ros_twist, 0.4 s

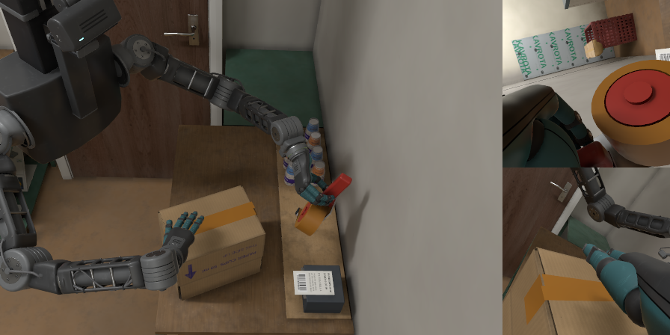R 524 -89 247, -10 20 -97, -38 89 23, 30, tips 55 104 75, 27 144 97, 4 154 101, -18 145 97. L 747 272 303, 89 22 -41, -24 97 -1, 16, tips 17 -26 125, 21 -56 124, 4 -57 123, -12 -58 121. Base. Camera 1058 -551 1398, -37 54 -76, 79 61 5

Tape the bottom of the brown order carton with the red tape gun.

right_twist: {linear: {x: 0.000, y: 0.000, z: 0.000}, angular: {x: 0.00, y: 0.00, z: 0.00}}
right_gripper: {position: 0.029}
right_thumb: {thumb_x: 0.000, thumb_y: 0.000, thumb_z: 0.000}
right_index: {index_x: 0.000, index_y: 0.000, index_z: 0.000}
right_middle: {middle_x: 0.000, middle_y: 0.000, middle_z: 0.000}
right_ring: {ring_x: 0.000, ring_y: 0.000, ring_z: 0.000}
left_twist: {linear: {x: 0.090, y: 0.035, z: -0.120}, angular: {x: -0.16, y: 0.29, z: 0.97}}
left_gripper: {position: 0.001}
left_thumb: {thumb_x: 0.000, thumb_y: 0.000, thumb_z: 0.000}
left_index: {index_x: 0.000, index_y: 0.000, index_z: 0.000}
left_middle: {middle_x: 0.000, middle_y: 0.000, middle_z: 0.000}
left_ring: {ring_x: 0.000, ring_y: 0.000, ring_z: 0.000}
cmd_vel: {linear: {x: 0.000, y: 0.000}, angular: {z: 0.000}}
